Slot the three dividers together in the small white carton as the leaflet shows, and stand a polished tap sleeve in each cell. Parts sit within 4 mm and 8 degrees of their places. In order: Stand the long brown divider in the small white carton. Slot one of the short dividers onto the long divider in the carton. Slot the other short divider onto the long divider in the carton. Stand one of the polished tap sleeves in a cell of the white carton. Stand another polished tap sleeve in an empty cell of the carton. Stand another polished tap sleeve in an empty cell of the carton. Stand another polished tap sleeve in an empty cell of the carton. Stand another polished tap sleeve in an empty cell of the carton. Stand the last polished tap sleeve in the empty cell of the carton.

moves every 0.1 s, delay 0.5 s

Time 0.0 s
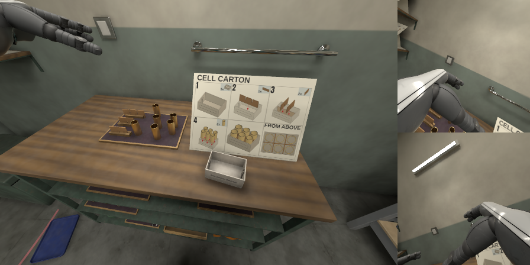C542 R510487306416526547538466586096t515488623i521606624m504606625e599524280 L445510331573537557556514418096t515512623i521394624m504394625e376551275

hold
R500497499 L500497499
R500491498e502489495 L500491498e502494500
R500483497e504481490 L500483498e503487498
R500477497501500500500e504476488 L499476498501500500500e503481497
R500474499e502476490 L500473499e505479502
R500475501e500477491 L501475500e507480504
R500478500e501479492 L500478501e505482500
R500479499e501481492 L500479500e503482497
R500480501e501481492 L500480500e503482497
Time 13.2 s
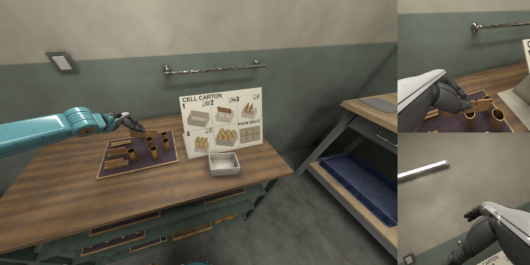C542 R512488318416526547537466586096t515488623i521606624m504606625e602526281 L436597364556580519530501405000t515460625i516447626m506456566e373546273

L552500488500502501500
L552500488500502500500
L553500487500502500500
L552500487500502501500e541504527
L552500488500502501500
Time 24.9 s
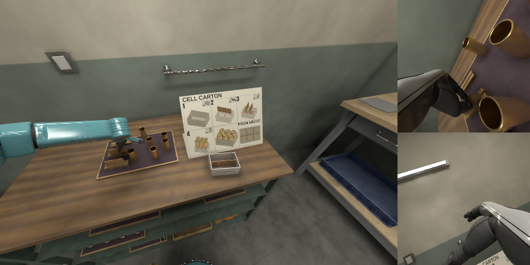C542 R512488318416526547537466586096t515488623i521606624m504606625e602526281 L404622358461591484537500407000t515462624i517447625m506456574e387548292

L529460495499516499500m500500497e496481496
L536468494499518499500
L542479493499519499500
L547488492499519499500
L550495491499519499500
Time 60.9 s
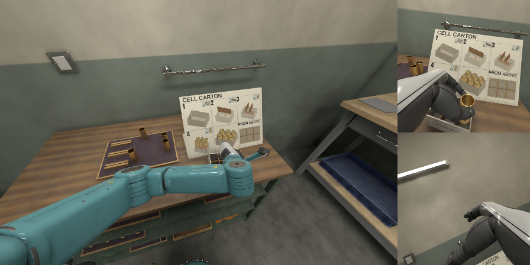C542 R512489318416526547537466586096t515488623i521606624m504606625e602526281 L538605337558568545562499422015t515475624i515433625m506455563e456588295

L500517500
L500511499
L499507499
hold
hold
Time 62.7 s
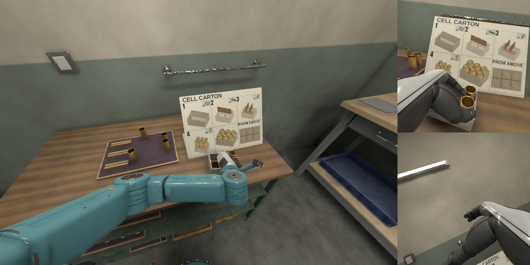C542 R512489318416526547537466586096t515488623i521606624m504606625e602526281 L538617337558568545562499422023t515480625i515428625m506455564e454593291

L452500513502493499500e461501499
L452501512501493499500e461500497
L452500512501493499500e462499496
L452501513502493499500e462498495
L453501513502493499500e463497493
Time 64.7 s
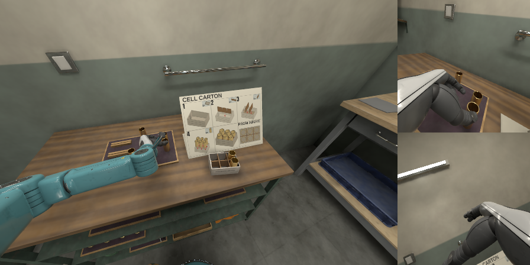C542 R512488318416526547537466586096t515488623i521606624m504606625e602526281 L455610359537559571588500453030t515485625i515422625m506457574e395582283

L505514508t500497500i500503500
L503510505t500494500i500505500
L502506503i500505500
L501503502t500495500i500505500
Lt500495500i500505500
Li500505500
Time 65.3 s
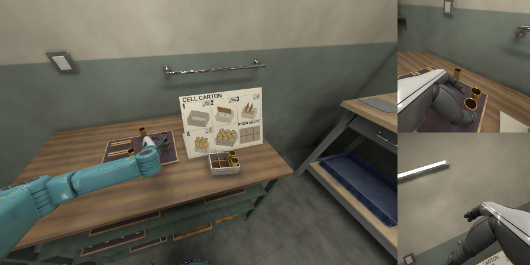C542 R512488318416526547538466586096t515488623i521606624m504606625e602526281 L457614362538559571589500453030t515485625i515422625m506457574e398584283

Lt500495500i500505500
Lt500495500i500505500
Lt500499499i500502499
Lt501494498i501507498m500500499
L500498499501500501500t501489497i502511497m500500497
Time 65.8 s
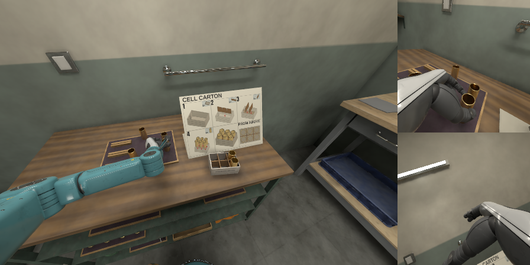C542 R512488318416526547537466586096t515488623i521606624m504606625e602526281 L458618364538559571588500453020t515478625i515429625m506457574e400586283

L502485491503500504500t501486497i502513497e498496502
L505471483505501508500m500500497e497493504
L509461477506503511500m500500497e499493505
L514457474506504512500m500500497e503495507
L525462475505505510500m500500497e513498512
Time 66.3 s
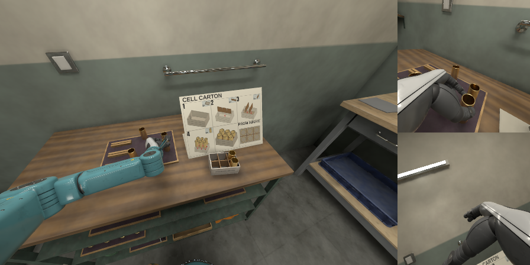C542 R512488318416526547537466586096t515488623i521606624m504606625e602526281 L458618364538559571589500453015t515475624i515432625m506457574e400586283

L537471479503507507500e523502516
L546484486500508502500m500500497e531506516
L551496493498509498500e535509514
L554504496496509496500m500500497e536509512
L554506497496509494500e536508509
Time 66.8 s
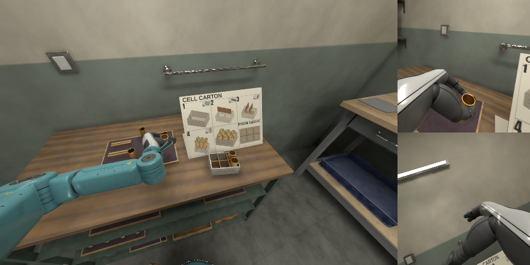C542 R512488318416526547537466586096t515488623i521606624m504606625e602526281 L463600353531558575585519450014t515474624i516432625m506457569e399583286

L554507498495509494500e535507507
L553508498495509494500t502487497m500499499e535506505
L553507498495509494500e535504504
L552507498495509494500e534502503
L547506498496508495500e529501501
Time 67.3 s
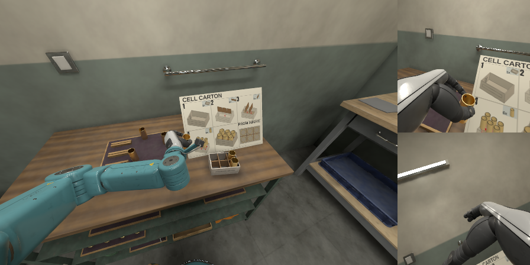C542 R512488318416526547538466586096t515488623i521606624m504606625e602526281 L490595347543559568576517437014t515474624i516432625m506457564e416586293

L537505499497507496500e523501500
L521503499e512500500
Le503500500
hold
hold
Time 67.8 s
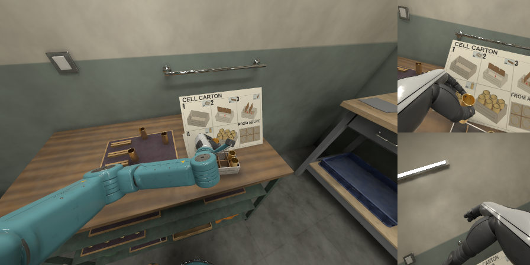C542 R512488318416526547538466586096t515488623i521606624m504606625e602526281 L519600346559559555566503425015t515474624i516432625m506456563e435589296

L499507500500501500500
L499514500
L499515500
L500512500
L500513500
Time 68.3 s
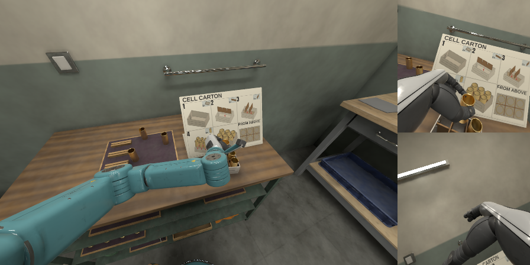C542 R512488318416526547537466586096t515488623i521606624m504606625e602526281 L527601345563559551563500422015t515474624i516432625m506456563e442589296

L500514500
L500517500
L500520500e498504497
L500520500e498503497
L499517501
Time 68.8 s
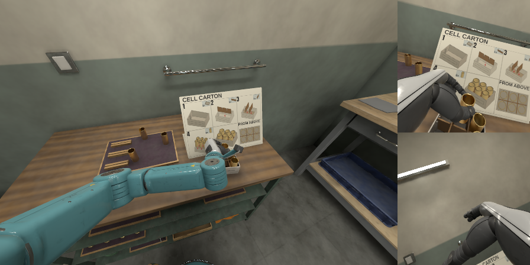C542 R512488318416526547537466586096t515488623i521606624m504606625e602526281 L527607345563559550562500421015t515474624i516432625m506456563e441591294

L500512500
L500506499
L500503500
hold
hold
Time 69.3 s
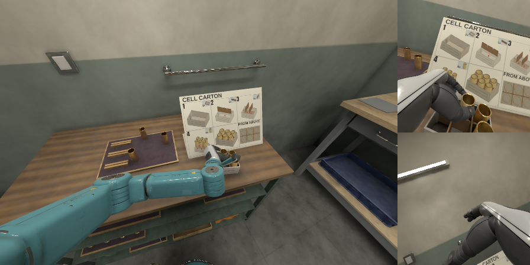C542 R512488318416526547538466586096t515488623i521606624m504606625e602526281 L527617345563559550562500421015t515474624i516432625m506456563e441594292

hold
Lt501494499i500506499
L500499500t500501500i500501500
Li500499500
Lt500501500i501499500
Lt500502500i500498500
L500498500t500503500i500497500
L500493500t500506500i500494500m500501504
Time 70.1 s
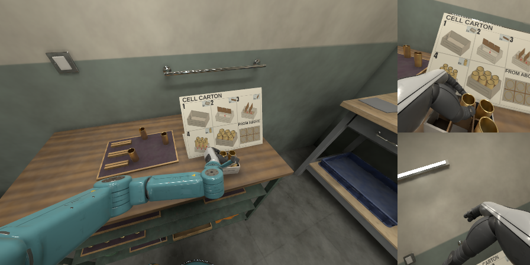C542 R512489318416526547537466586096t515488623i521606624m504606625e602526281 L527620346563559550562500421016t516475624i515432625m506456563e441595291

L498485500t500502500i500498500m500501507
L491474502502498504500t500506500i500495500m500501507e498491509
L482466504504495508500m500500506e496487513
L469469505505494508500m500500504e486488510
L457478505504494505500e471492504
L448490503502496500500m500499502e455496496
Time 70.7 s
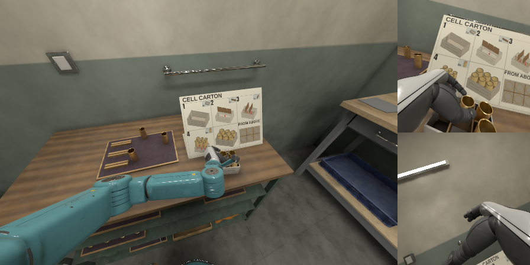C542 R512488318416526547537466586096t515488623i521606624m504606625e602526281 L527617346563559550562500421024t515480624i516426626m506457566e441595291

L445501501501499495500e444499488
L445506501501500492500e440497482
L445506503500500492500e441491479
L446506508499499493500e447485479
L448506515499498495500e455482481
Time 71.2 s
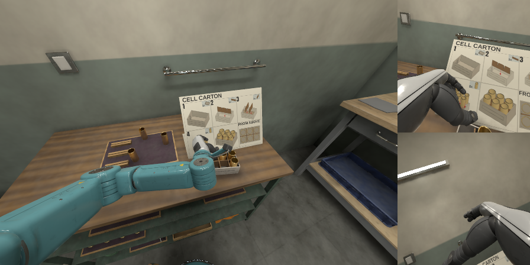C542 R512489318416526547537466586096t515488623i521606624m504606625e602526281 L510603348553561559568511427030t515485624i516422626m506457573e433590295

L451507522498497498500e465481486
L453506528498496500500e474481490
L456504532498495501500e481483495
L459505533498495501500e487486498
L464505531498496501500
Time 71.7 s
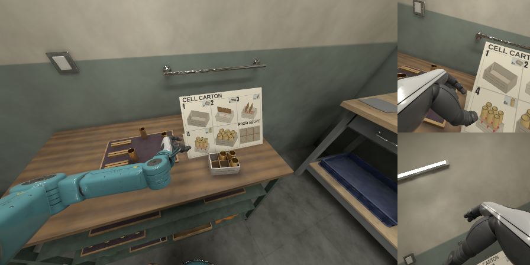C542 R512488318416526547537466586096t515488623i521606624m504606625e602526281 L481606351560554559570502428031t515485624i516422626m506456574e403586286

L471503525498496502500
L483501513
L495500504
hold
hold
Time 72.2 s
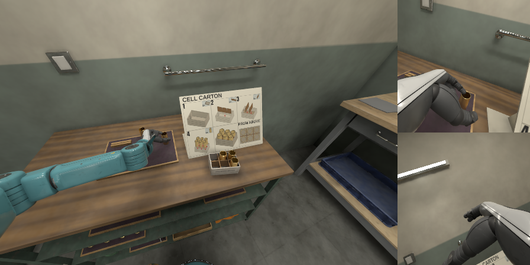C542 R512488318416526547538466586096t515488623i521606624m504606625e602526281 L457609367555556562575500434031t515485624i516422626m506456574e389576281

L503507504
L507514508
L508517509
L506515508t500497500i500503500
L504510505t500495500i500505500
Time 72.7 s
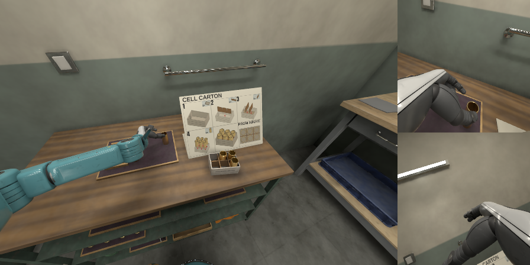C542 R512488318416526547537466586096t515488623i521606624m504606625e602526281 L450610372553558562577500436031t515485624i516422626m506456574e388574281

L503506503t500495500
Lt500495500i500505500
Lt500496500i500505500
Lt500496500i500505500
Lt500496500i500505500
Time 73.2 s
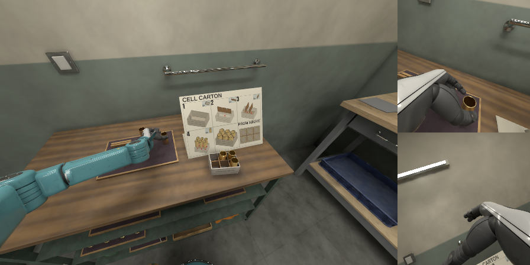C542 R512488318416526547538466586096t515488623i521606624m504606625e602526281 L453616376553558562577500436028t515484625i516424626m506456574e392578283

Lt499495500i499505500
Lt500498499i500503499
Lt500494498i501507498m500500498
L501498499500499501500t501489497i502512497m500500497
L503488491502499504500t501486497i501513497m500500497e498495501
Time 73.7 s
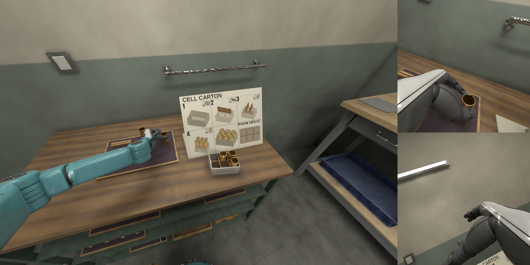C542 R512488318416526547537466586096t515488623i521606624m504606625e602526281 L454618376552558562577500436018t516477625i516431626m506456574e394579284

L505475483505498509500m500500497e496493501
L506465476507497513500m500500497e497494502
L508461472507497515500i502513496m500500497
L513460470507498515500m500500497
L519464469506498512500
L527472469505499507500m500500497e519506513
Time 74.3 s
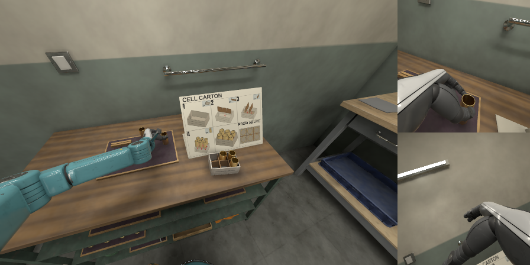C542 R512488318416526547537466586096t515488623i521606624m504606625e602526281 L454616374550559563577503436016t515475624i515433625m506456572e393579284

L536482471503501501500e526510514
L543493474501502495500m500500497e531515512
L546501477499503490500e534518508
L547505479498504488500e534520505
L546507480498504488500i502512497m500499499e535520502
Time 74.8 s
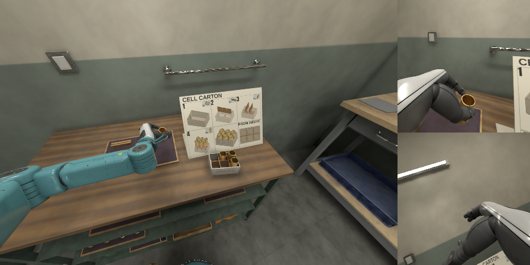C542 R512488318416526547537466586096t515488623i521606624m504606625e602526281 L460596360533560573576529442015t515475624i515434625m507456567e395578286

L546507480498504488500e536524496
L547508480498505488500e539531484
L547508481498505488500e540530480
L547508483497504490500e539520486
L548508488495504495500e540509495
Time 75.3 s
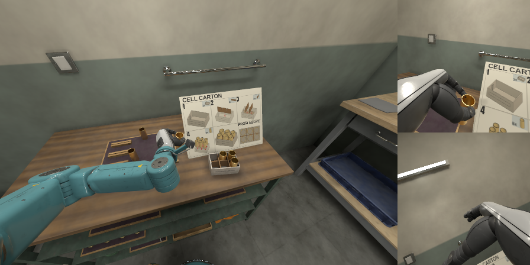C542 R512489318416526547537466586096t515488623i521606624m504606625e602526281 L482592346542555572576522439016t515475624i515434625m507456564e411586292

L548509494494505499500e541501501
L541509500494504504500e536496504
L531507504494503507500e530493505
L517504504496503505500
hold
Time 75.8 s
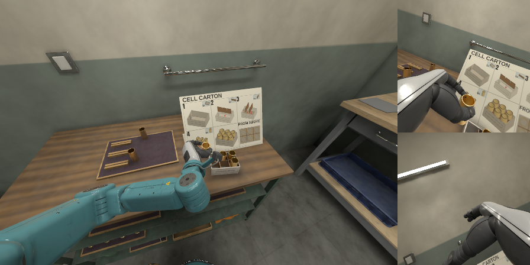C542 R512488318416526547537466586096t515488623i521606624m504606625e602526281 L509596336558548566574503433016t515475624i515433625m507455563e432599286

hold
hold
L500507500
L500513501500499500500
L500514501
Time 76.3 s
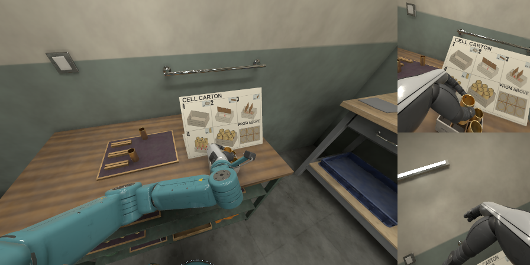C542 R512489318416526547538466586096t515488623i521606624m504606625e602526281 L528601335559558557570500428016t515475624i515433625m507455563e449598287

L500512500
L500513500
L500514500
L500517500e497503498
L499520500e496503498
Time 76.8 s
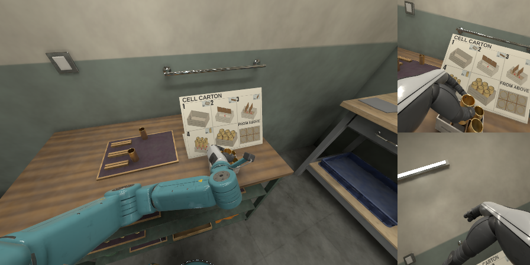C542 R512489318416526547537466586096t515488623i521606624m504606625e602526281 L528604335558558557570500428016t515475624i515433625m507455563e449599286

L499520500e497503496
L499517500
L500512499
L500507500
L500503500
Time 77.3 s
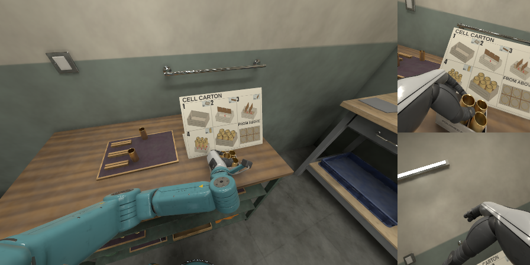C542 R512488318416526547538466586096t515488623i521606624m504606625e602526281 L528611335558558557570500429016t515475624i515433625m507455563e448601284

hold
hold
Lt501493499i501506499
L500499500t499500500i499500500
Lt500501500i500499500
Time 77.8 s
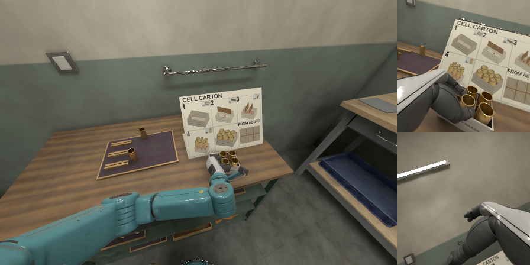C542 R512489318416526547537466586096t515488623i521606624m504606625e602526281 L528619336558558557570500429016t515475624i515433625m507455563e447602282

Lt500502500i500499500
Lt500502500i500498500
L500498500t500503500i500498500
L500493500t500505500i500493500m500501504
L499485500t501500500i500498500m500500506
L492472501500501501500t500505500i500494500m500500506e494494510
L482465502499503501500t500504500i500495500m500500506e484491514
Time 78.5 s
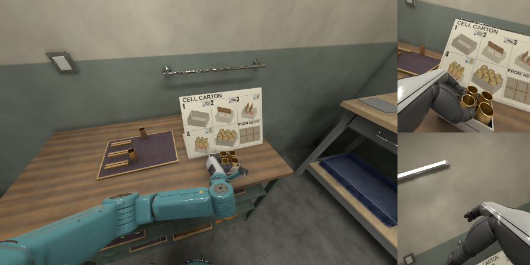C542 R512489318416526547537466586096t515488623i521606624m504606625e602526281 L528619336558558557570500429019t515477624i515431626m507455563e446602282

L465476504499504501500t500504500e465493509
L451490506499504502500m499501504e448495502
L444499506499504502500e440493497
L444500506499504501500e437488493
L444500506499505502500e437483490
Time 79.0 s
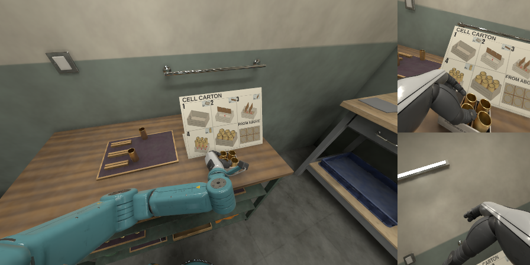C542 R512488318416526547537466586096t515488623i521606624m504606625e602526281 L525610336559558556569500428027t515482624i515425626m507455569e445601284

L444500506499505502500e438478486
L444500506499504501500e440472482
L444499506499504501500e442466479
L444500505499504502500e446460476
L444500506499504502500
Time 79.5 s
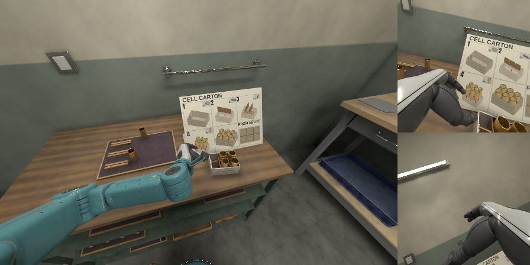C542 R512489318416526547537466586096t515488623i521606624m504606625e602526281 L498606338561561550563500422030t515485624i515422626m506456574e419596285

L444500506499505502500
L444500506499505502500
L444501506498504501500
L444502506498504501500
L444503506499504502500
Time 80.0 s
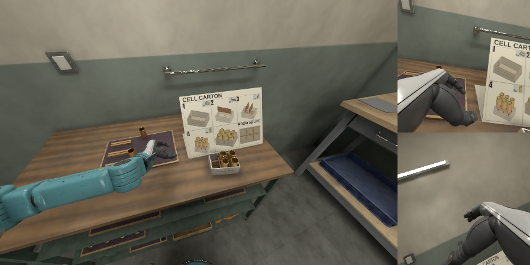C542 R512488318416526547537466586096t515488623i521606624m504606625e602526281 L468606341563564544556501417030t515485624i515421626m506456574e386580274

L446504506499504502500
L452505505499504501500
L461505504499503501500
L478503502500502501500
L493501501
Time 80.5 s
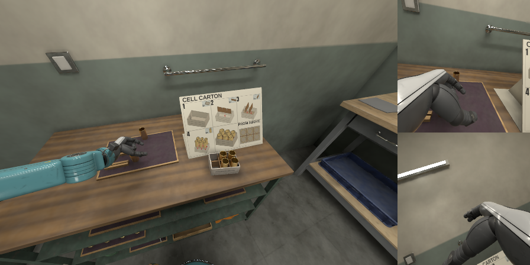C542 R512488318416526547537466586096t515488623i521606624m504606625e602526281 L437607344565567537549500413030t515485624i515421626m506456574e369555259

L500500500
hold
L501501500
L504507503
L508514505
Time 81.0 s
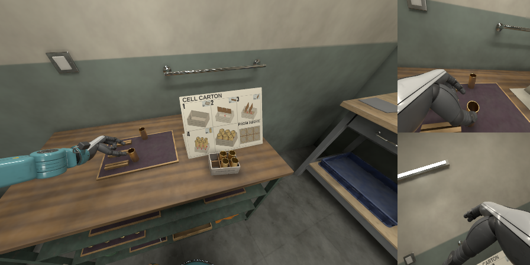C542 R512488318416526547537466586096t515488623i521606624m504606625e602526281 L418609346566568532544500410030t515485624i515421626m506456574e366542253

L509517505
L508516504t500497500i500504500
L506511503t500494500i500506500
L504507502i500506500
Lt500495500i500507500
Lt500496500i500507500
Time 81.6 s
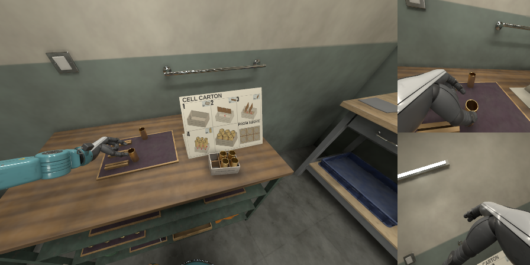C542 R512488318416526547537466586096t515488623i521606624m504606625e602526281 L419612347565568532544500410030t515485624i515421626m506456574e366546255

Lt500496500i500507500
Lt500496500i500507500
Lt500499500i500503499
Lt501494499i501507498m500500499
Lt501489497i502512496m501500497
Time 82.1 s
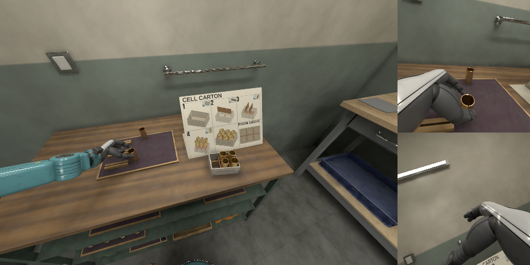C542 R512488318416526547537466586096t515488623i521606624m504606625e602526281 L422617349565568532544500410022t515479624i515428626m506456574e368552257

L502499500t501486496i502514496
L513490500500499500500m500500497
L525480499500498499500t501486497m500500497
L536474498500497500500m500500497
L543472498500497500500m500500497
